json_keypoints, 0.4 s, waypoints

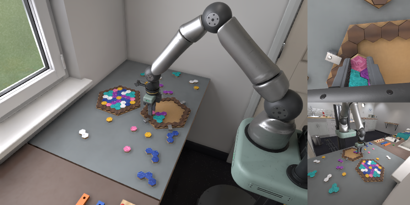R 563 -60 38, 0 0 -100, 0 -100 0, 28. Base. Camera 241 709 748, 30 -73 -62, -92 -40 3
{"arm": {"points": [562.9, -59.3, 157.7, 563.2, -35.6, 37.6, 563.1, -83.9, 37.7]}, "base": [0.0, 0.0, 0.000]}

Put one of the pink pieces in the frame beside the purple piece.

{"arm": {"points": [560.2, -60.2, 153.0, 560.4, -40.8, 32.9, 560.4, -80.6, 33.1]}, "base": [-0.1, 0.0, 0.000]}
